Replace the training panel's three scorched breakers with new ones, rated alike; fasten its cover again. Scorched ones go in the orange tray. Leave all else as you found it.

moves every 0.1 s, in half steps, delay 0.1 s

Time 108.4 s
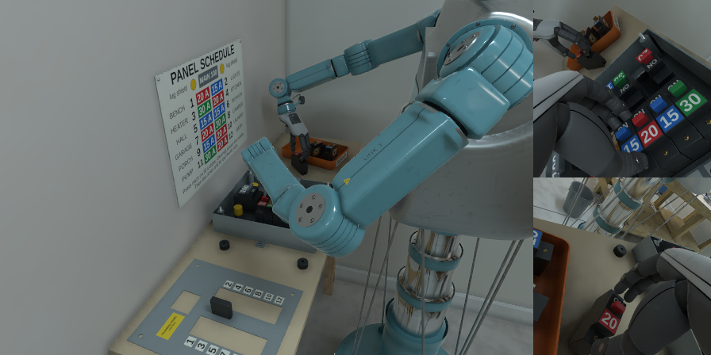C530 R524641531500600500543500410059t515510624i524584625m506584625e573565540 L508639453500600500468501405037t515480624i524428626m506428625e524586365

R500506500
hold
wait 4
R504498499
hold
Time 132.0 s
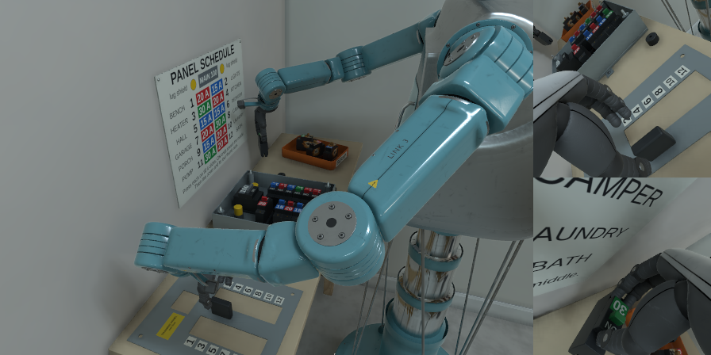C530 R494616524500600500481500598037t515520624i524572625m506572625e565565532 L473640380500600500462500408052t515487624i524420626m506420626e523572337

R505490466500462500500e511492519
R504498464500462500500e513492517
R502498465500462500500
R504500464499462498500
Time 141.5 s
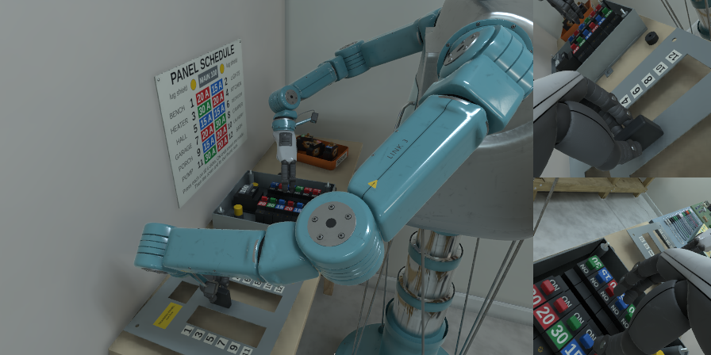C530 R516628467500600501500501400052t515513624i524580626m506581626e567563535 L472635380500600500462500408009t515466624i524443625m506442625e524569334

R551502541500464500500 L513416534
R551502541500466500500 L523440562e498482490
R550500543500466500500 L531470583503498501500
R551500545499464498500 L534488592
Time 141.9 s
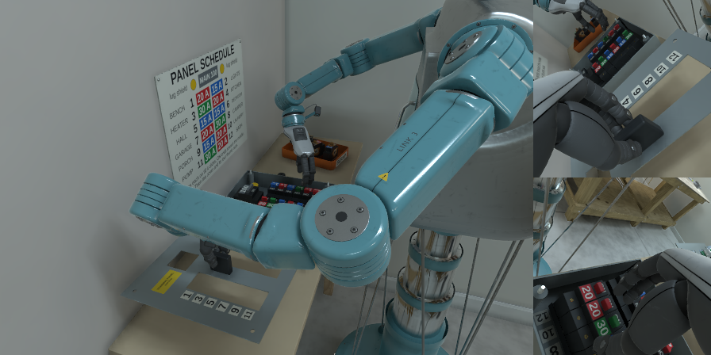C530 R526629476499600500526500403052t515513624i524580626m506581626e572563540 L476620388500600500462500408009t515466624i524443625m506442626e523565332

R550500543501464497500 L537498595
R549500541502466499500 L536496597502498499500
R549500541500466500500e518486521 L535496596503498501500
R550502543500464500500 L535496596
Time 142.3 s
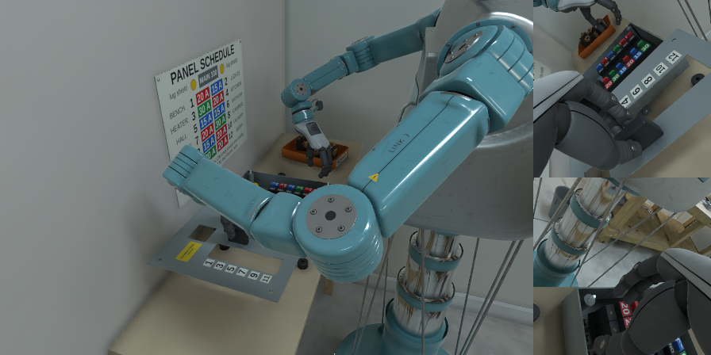C530 R537629485499600500550501413052t515513624i524580626m506581626e577561545 L483620409499600501463500407009t515466624i524443625m506442626e521570339

R550506543500464500500 L537496595
R549518539499468498500 L535496596503498501500
R534544528501478497500 L535496596
R516566515502488499500 L535496596503498501500
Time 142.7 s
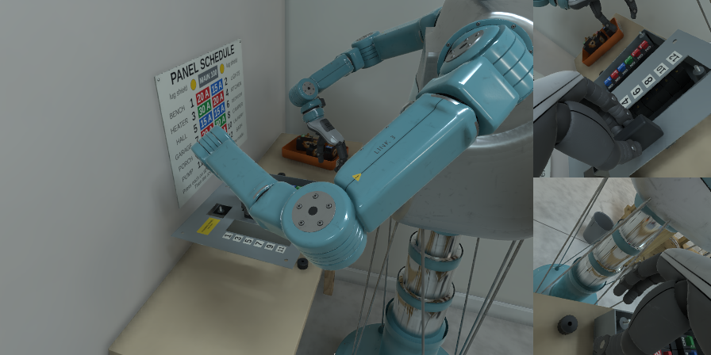C530 R547631493500600500570500428052t515513624i524580625m506581626e581562548 L491620429498600502464501407009t515466624i524443625m506442626e519575350

R506564504 L535496596
R500546500 L537496595503498501500
R500524500 L535494596
L536498591501498502500
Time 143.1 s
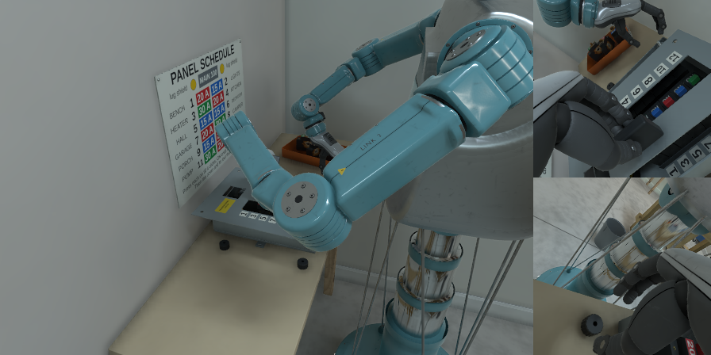C530 R548643495500600500572500431052t515513624i524580626m506581626e581566545 L498620450498600503465502406009t515466624i524443625m506442626e517579364

L530510576e499508560
L522524558e504510545
L511530530e507510525
L505528509503500501500e509510507
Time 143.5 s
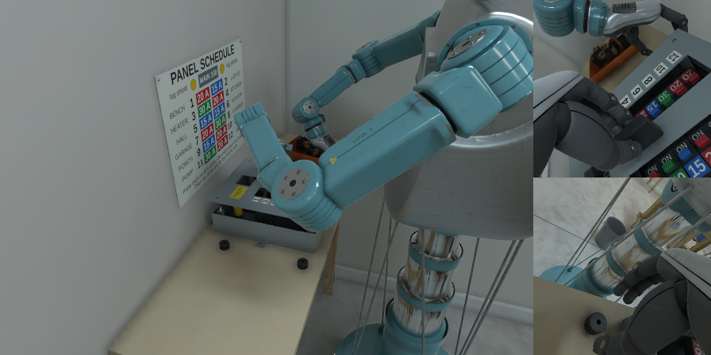C530 R549644495500600500572500430052t515513624i524580626m506581626e581566545 L504624465497600503466501406009t515466624i524443626m506442626e517581375

L502514499e506506498
Le501502497
L500496500500500500500
hold
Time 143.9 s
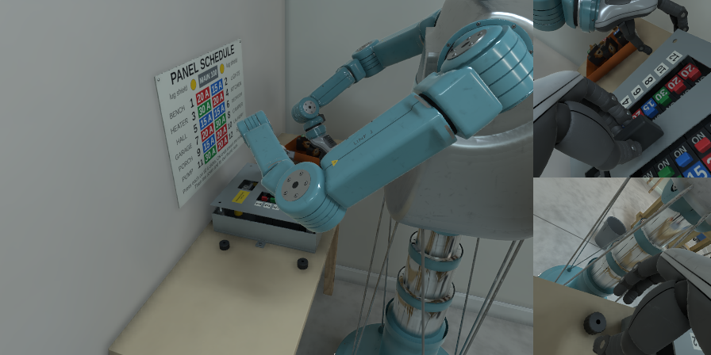C530 R549643495500600500572500430052t515513624i524580626m506581626e581566545 L504627465497600504466502406009t515466624i524443626m506442626e518582375

hold
L502498499503500501500
L502502499
L502504499503500501500
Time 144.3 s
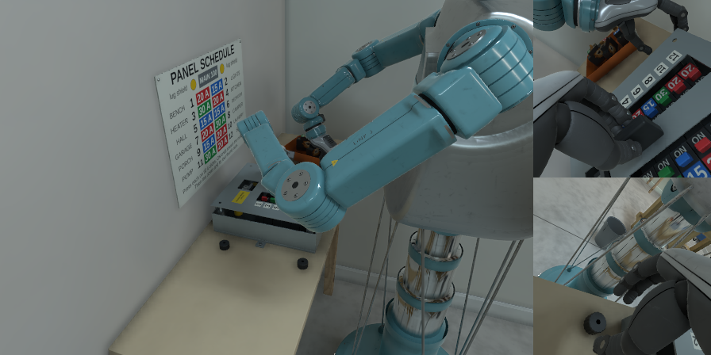C530 R548643495500600500572500430052t515513624i524580626m506581626e581566545 L504628465497600504466503406009t515466624i524443625m506442626e519582374

L500504500
L500504500
L500504500
L498502501
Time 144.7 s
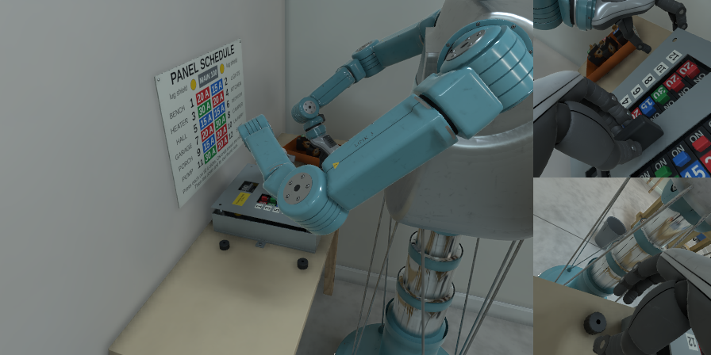C530 R548643495500600500572500430052t515513624i524580626m506581626e581566545 L504629465496600505466504406009t515466624i524443626m506442626e519583374

hold
L498496501500498500500
L498498501497498499500
L500502500
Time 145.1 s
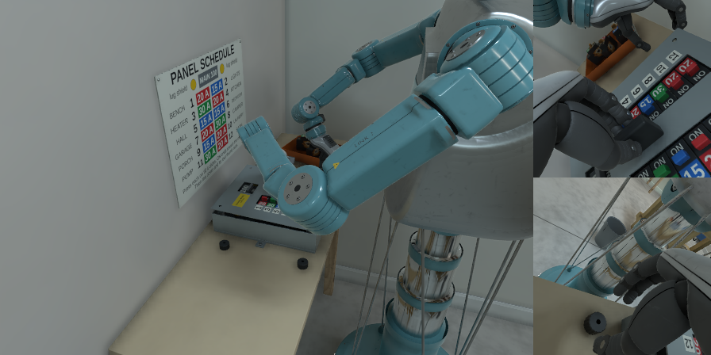C530 R548643495500600500572500430052t515513624i524580626m506581626e581566545 L504630465497600505467503406009t515466624i524443625m506442626e519583375

L500502500497500499500
L501502502497500499500
L501500502497500499500
hold
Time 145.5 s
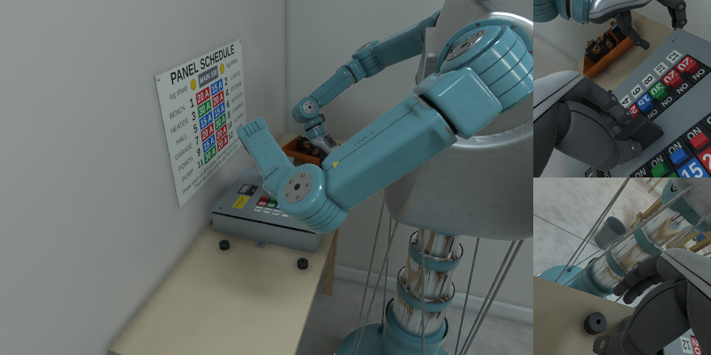C530 R548643495500600500572500430052t515513624i524580626m506581626e581566545 L504631465498600503467502406009t515466624i524443626m506442626e519583376

Lt503484495m500508496
hold
hold
L500506500
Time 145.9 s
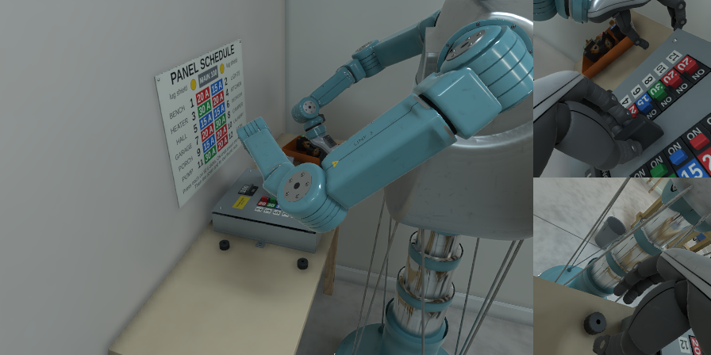C530 R548643495500600500572500430052t515513624i524580626m506581626e581566545 L504632465498600502467501406009t516466624i524443626m507442625e519583376

L502514499
L502512499
hold
hold
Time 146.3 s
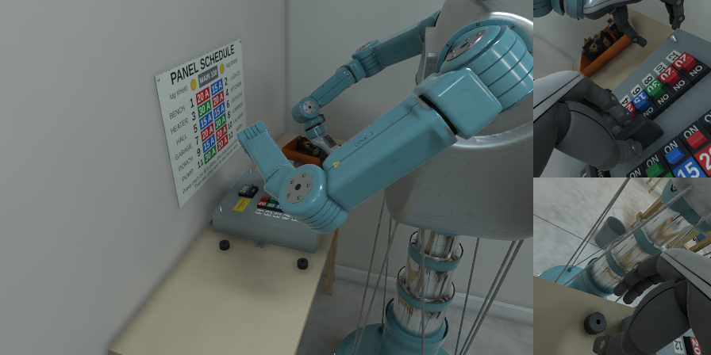C530 R549643495500600500572500430052t515513624i524580626m506581626e581566545 L504634465498600502467502406009t516466624i524443625m507442625e520583376

Rt500503500i500497500m500497500 L499506498t501488496i499506498m499506497
Rt500505500i500495500m500494500 Lt500496499i500502499m500502499
Ri500495500 Lt500501500i500499500m500499500
Rt500504500i500495500m500494500 L501504497t500501500i500499500m500499500
Rt500504500 L501502497t500502500i500498500m500498500
